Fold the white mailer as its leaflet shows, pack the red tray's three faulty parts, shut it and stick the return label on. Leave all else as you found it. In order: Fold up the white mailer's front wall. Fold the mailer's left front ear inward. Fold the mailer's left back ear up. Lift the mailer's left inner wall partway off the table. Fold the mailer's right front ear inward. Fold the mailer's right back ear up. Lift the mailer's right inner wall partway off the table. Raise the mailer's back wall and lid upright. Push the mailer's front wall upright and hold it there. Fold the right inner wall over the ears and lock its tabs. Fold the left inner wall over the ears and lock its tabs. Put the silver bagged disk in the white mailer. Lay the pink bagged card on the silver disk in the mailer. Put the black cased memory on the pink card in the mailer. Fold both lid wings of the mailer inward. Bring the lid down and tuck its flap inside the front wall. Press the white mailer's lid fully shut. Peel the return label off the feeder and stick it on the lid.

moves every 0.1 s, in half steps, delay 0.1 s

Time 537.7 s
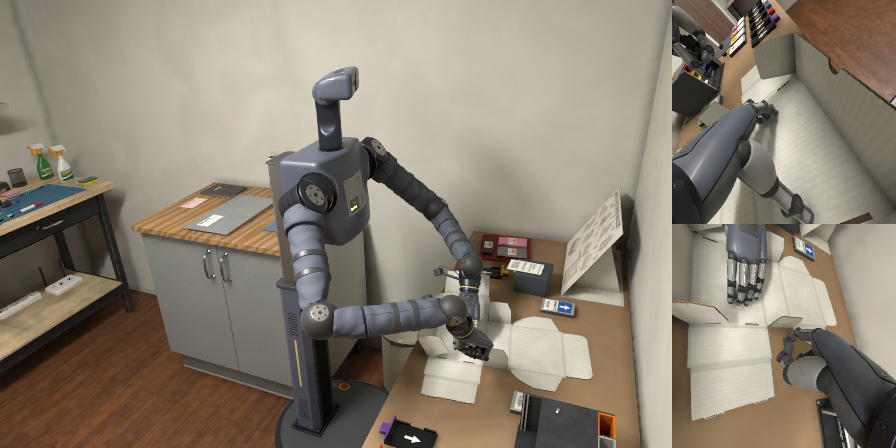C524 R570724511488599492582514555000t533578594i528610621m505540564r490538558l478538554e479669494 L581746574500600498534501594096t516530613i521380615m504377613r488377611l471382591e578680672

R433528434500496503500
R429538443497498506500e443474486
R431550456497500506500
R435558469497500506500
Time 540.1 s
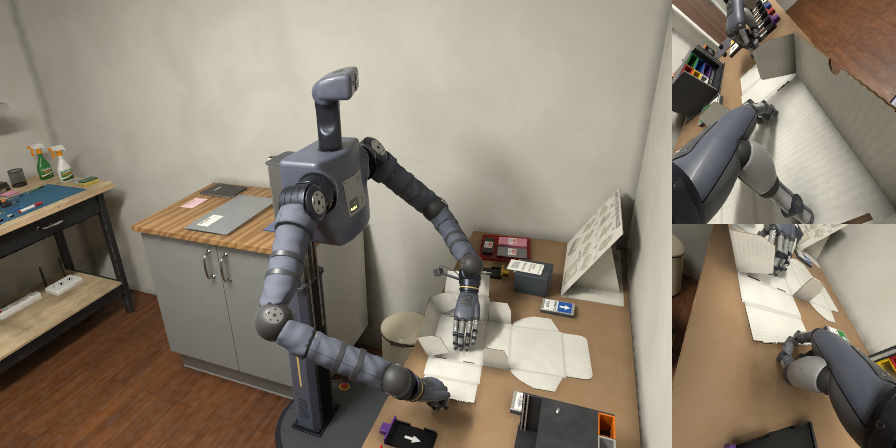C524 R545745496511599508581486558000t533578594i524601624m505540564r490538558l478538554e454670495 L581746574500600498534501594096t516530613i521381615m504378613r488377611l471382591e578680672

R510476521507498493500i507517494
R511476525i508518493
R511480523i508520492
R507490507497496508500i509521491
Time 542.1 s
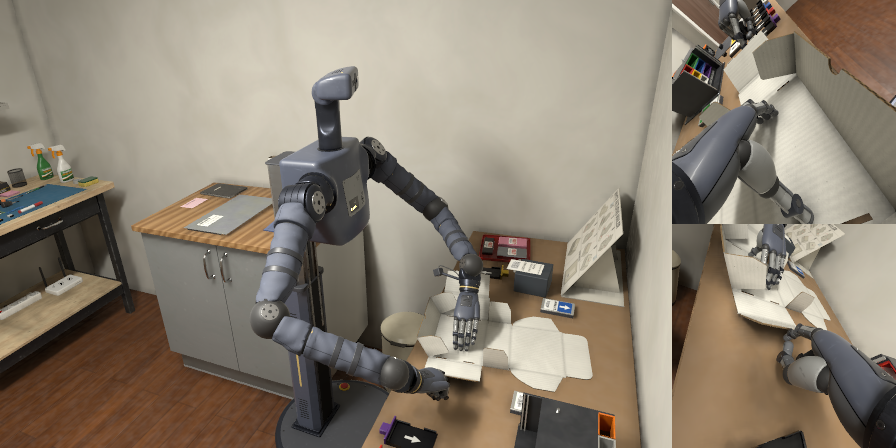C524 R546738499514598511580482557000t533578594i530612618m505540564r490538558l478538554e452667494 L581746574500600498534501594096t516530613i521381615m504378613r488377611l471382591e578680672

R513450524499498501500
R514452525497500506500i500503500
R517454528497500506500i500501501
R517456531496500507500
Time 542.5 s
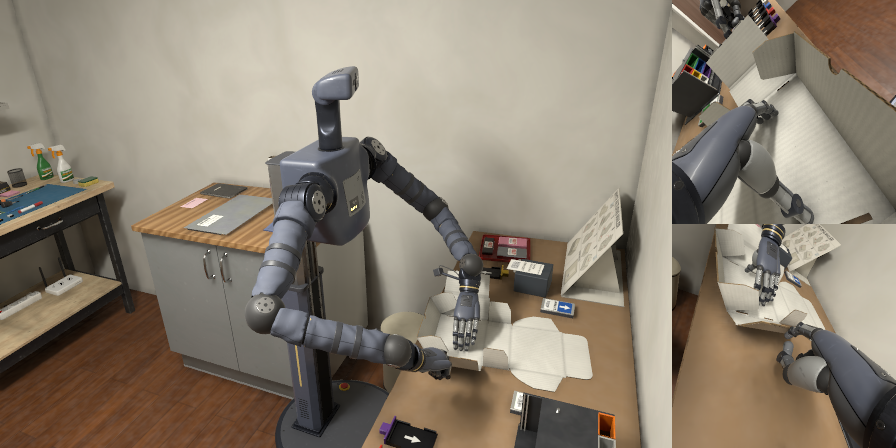C524 R548727505513599510580484558000t533578594i530616616m505540564r490538558l478538554e450661491 L581746574500600498534501594096t516530613i521380615m504377613r488377611l471382591e578680672

R517460534496500507500i500500501
R518468541497500506500i500500501
R523478551i499499501
R524486558i500499501
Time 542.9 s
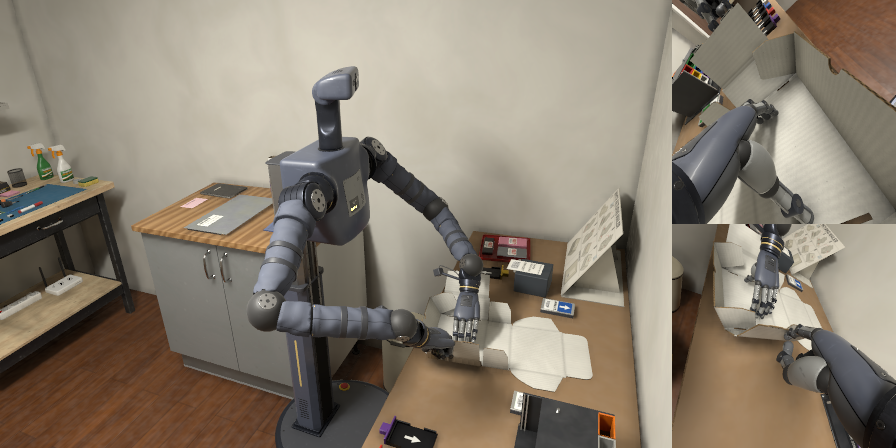C524 R551718513509599507581489558000t533578594i530614618m505540564r490538558l478538554e452658489 L581746574501600498534501594096t516530613i521380615m504377613r488377611l471382591e578680672

R527496561i500499501
R527508561i500499501
R525518559i500499501
R521526552i500499501
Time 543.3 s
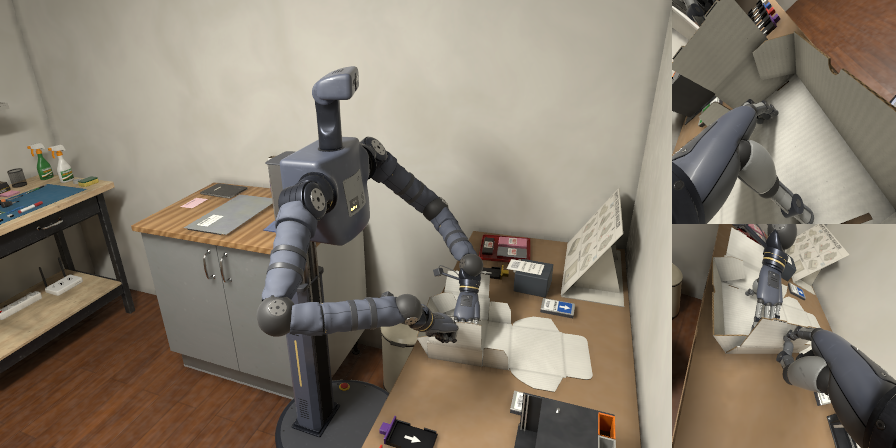C524 R556718527509599507581488558000t533578594i529612620m505540564r490538558l478538554e456663491 L581746574501600498534501594096t516530613i521380615m504377613r488377611l471382591e578680672

R517528540i500499502
R503506497i500498502
R489482455499500504500
R482476431497500506500
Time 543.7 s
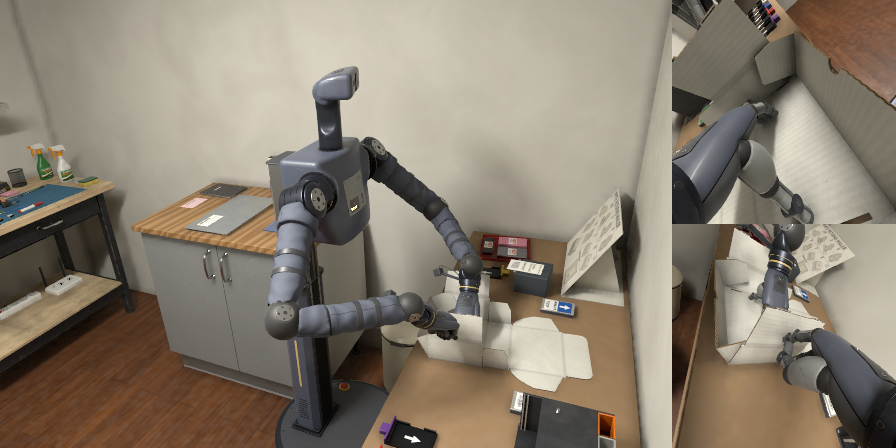C524 R557720531509599507581489558000t533578594i528610622m505540564r490538558l478538554e459668493 L581746574500600498534501594096t516530613i521380615m504377613r488377611l471382591e578680672

R482486425497498506500i501501499
R482500425
R482508425499500504500
R483504426496500507500
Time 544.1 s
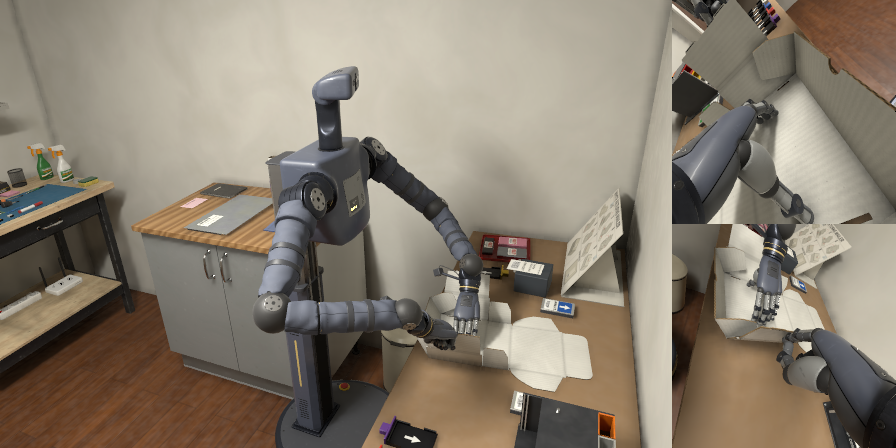C524 R552717515506600505581492559000t533578594i529610622m505540564r490538558l478538554e455659489 L581746574500600498534501594096t516530613i521380615m504377613r488377611l471382591e578680672

R489490432494500508500
R504456459494500508500
R516432484494500506500
R516450496
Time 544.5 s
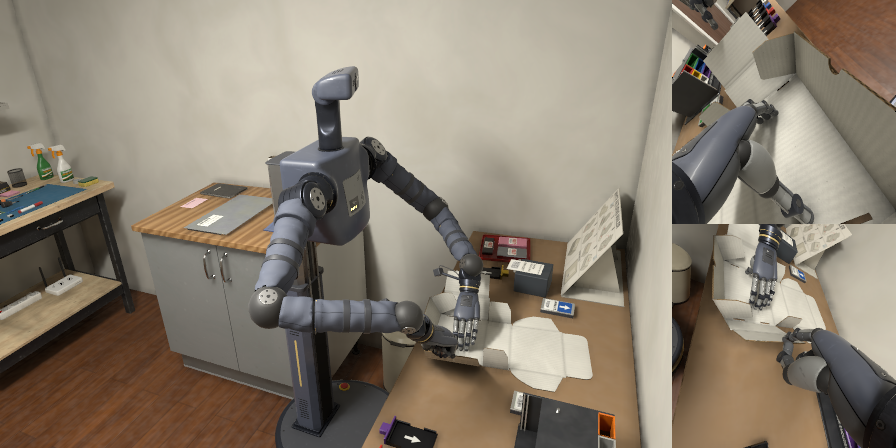C524 R550711504501600501581499559000t533578594i529610622m505540564r490538558l478538554e454654487 L581746574501600498534501594096t516530613i521380615m504377613r488377611l471382591e578680672

R510484499
hold
hold
hold
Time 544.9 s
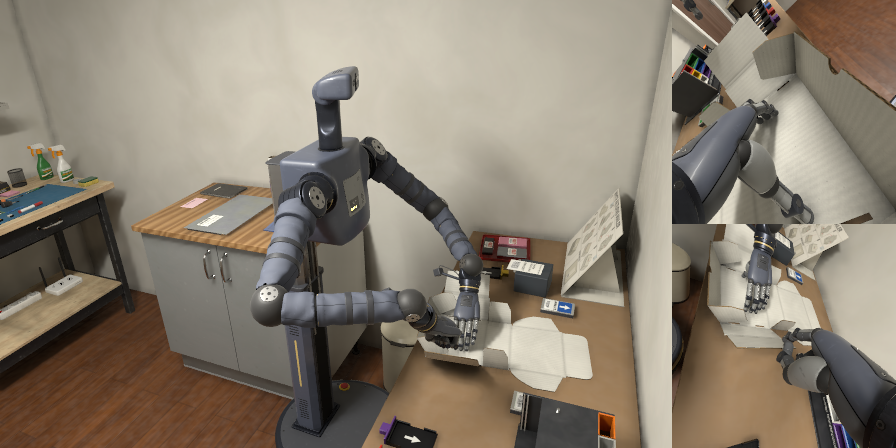C524 R551706504500600500581500559000t533578594i529610622m505540564r490538558l478538554e455653486 L581746574501600498534501594096t516530613i521380615m504377613r488377611l471382591e578680672

hold
R506504497
R508506497
R510506496
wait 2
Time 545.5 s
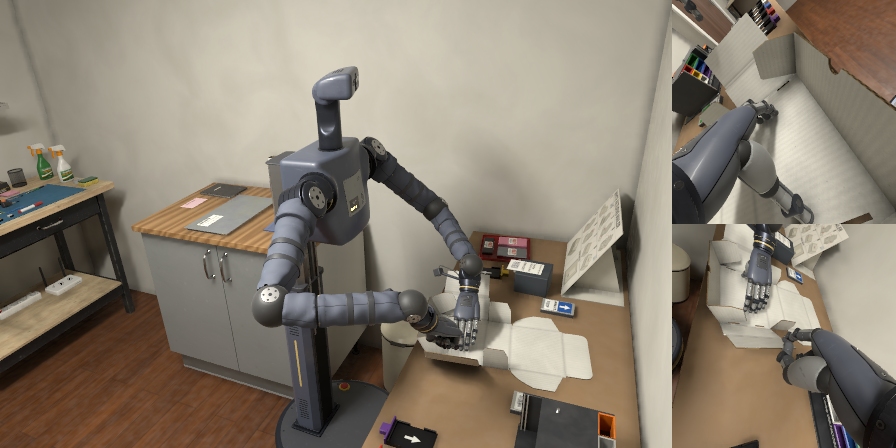C524 R551706504500600500581500559000t533578594i529610622m505540564r490538558l478538554e456653486 L581746574501600498534501594096t516530613i521380615m504377613r488377611l471382591e578680672

hold
Rt500499501i499500500
Rt499488513i498499501m500499508r500499503
Rt495464528i495498502m500505534r500497521l502495508
Rt490438530i494496502m499531555r497518553l500501535
Rt487431518i494496502m498564550r497552559l496532553
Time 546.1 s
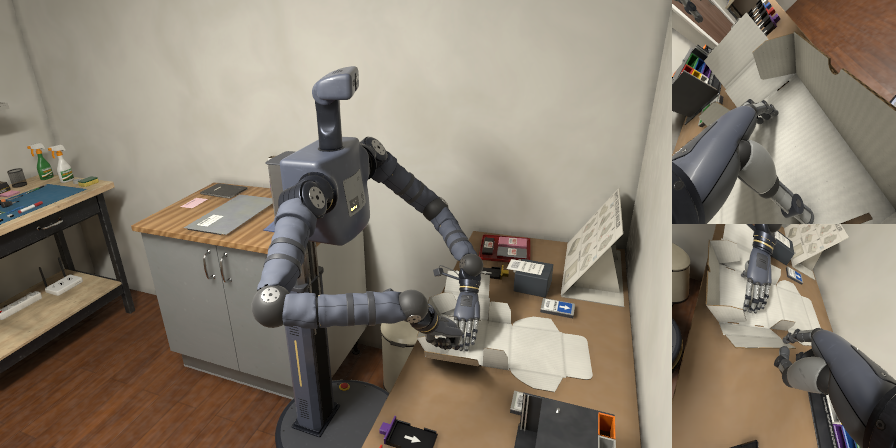C524 R551706504500600500581500559000t532566608i527610622m506538575r491535564l479536556e456654486 L581746574501600498534501594096t516530613i521380615m504377613r488377611l471382591e578680672

Rt487446503m499560527r497565540l491564540
Rt491466496r500548512l494564512
Rm500513499r501521499l499534496
Rr500512498l501511495
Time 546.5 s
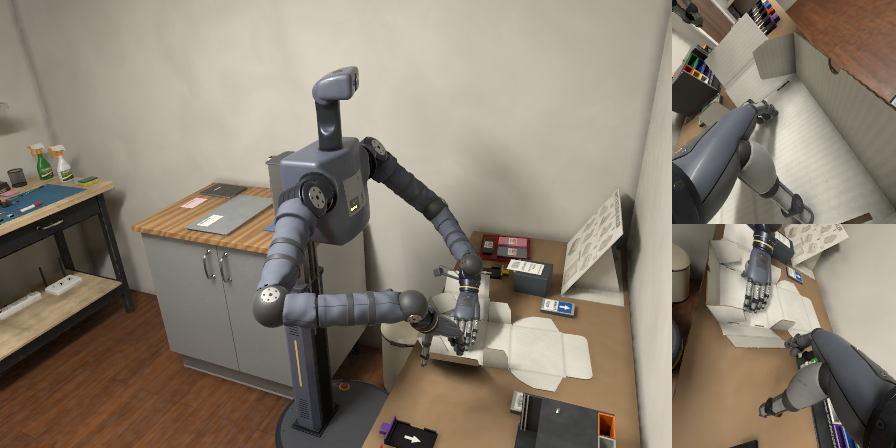C524 R551707504500600500581500559089t518499626i521606624m504599626r487589624l473580611e456654486 L581746574501600498534501594096t516530613i521380615m504377613r488377611l471382591e578680672

Rt499501500i500499500m500499500r500505499l500504498
R527504516t500511501i500491501m500490500r500492499l500490504
R561508544t500516501i500485501m500488500
R585510559t500514500i500486500m500488500r500489500l500489503e582546514
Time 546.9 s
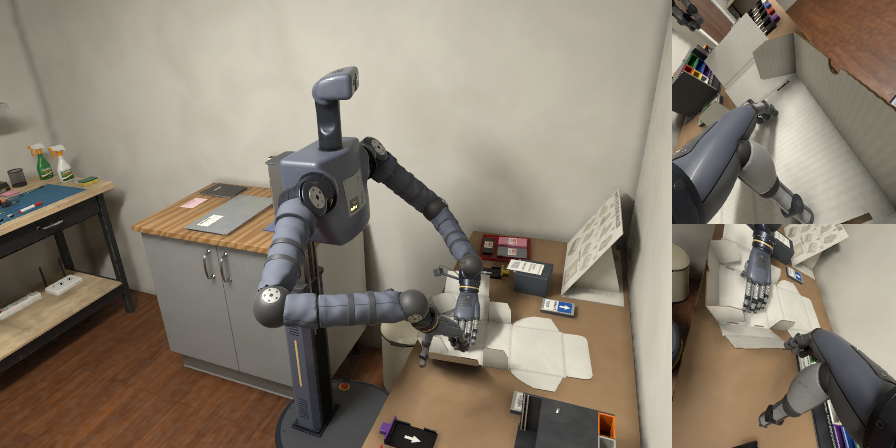C524 R553707506500600500581500559095t515492624i521603625m504602625r488602622l473598606e457655486 L581746574501600498534501594096t516530613i521380615m504377613r488377611l471382591e578680672

R591510565t500512500i500488500m500488500r500488500l500488500
R589512564500496500500t500513500i500487500m500488500r500488500
R589516561499492499500t500514500i500487500m500488500r500488500
R582522551496482496500t500512500i500488500m500488500r499488500l499492499
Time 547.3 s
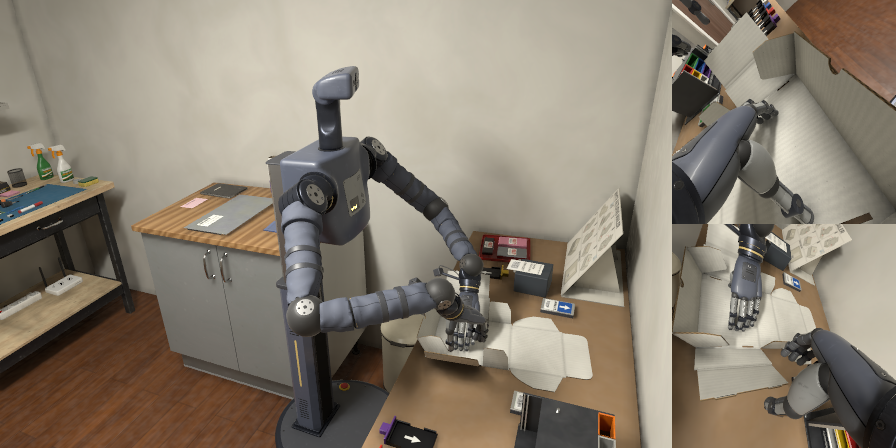C524 R571708520500600500580500560060t515510624i521585625m504586625r488585622l473579610e476665491 L581746574501600498534501594096t516530613i521380615m504377613r488377611l471382591e578680672

R571528537496470493500t500510500i500488500m500488500r499488500l500489500
R558532524494466492500t500509500i500488500m500488500r500488500l500494500
R550532516494464492500t500499500i500499500m500498500r500494500
R545532511494464492500t500508498i500496499m500498499r500494500l500497500
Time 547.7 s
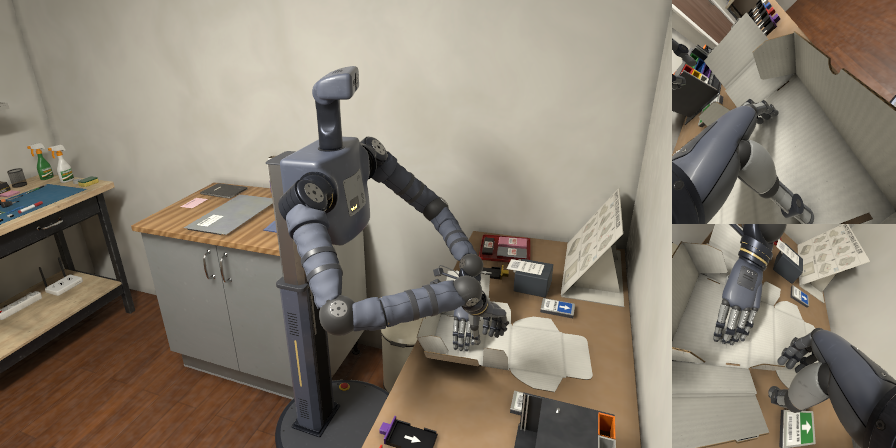C524 R585713528503600498569499572034t515522624i521571625m504573625r487572622l472570609e493670498 L581746574501600498534501594096t516530613i521380615m504377613r488377611l471382591e578680672

R544530510494464492500t500503500i500497500m500496500
R541530510494464492500m500495500l500497500
R541532510494464492500t500501501
R531524506496474493500t500508498i500496499m500498499
